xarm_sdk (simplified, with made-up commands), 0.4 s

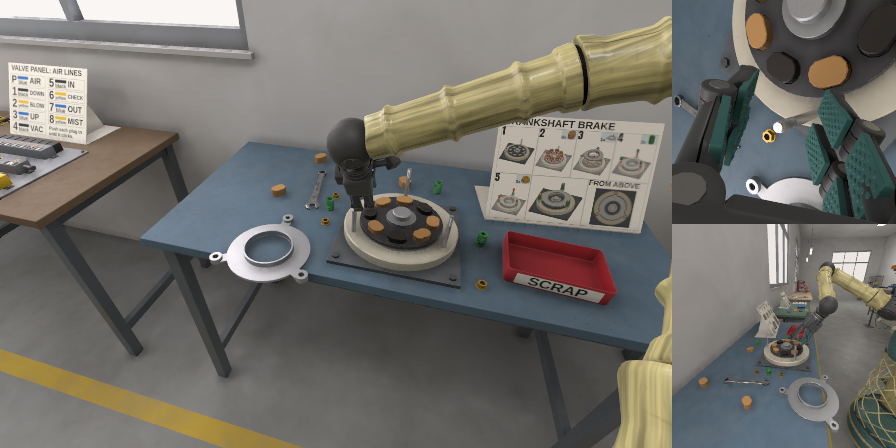R 750 -273 171, 47 -33 -82, -77 29 -56, 49. Base. Camera 133 -25 608, 75 -22 -62, -28 -96 0
arm.set_servo_cartesian([749.5, -273.1, 170.6, -145.5, -6.7, -115.1])
arm.set_gripper_position(375)
base.move(0.0, 0.0, 0.0)

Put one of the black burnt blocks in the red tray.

arm.set_servo_cartesian([769.7, -366.9, 176.3, -161.3, 3.3, -137.3])
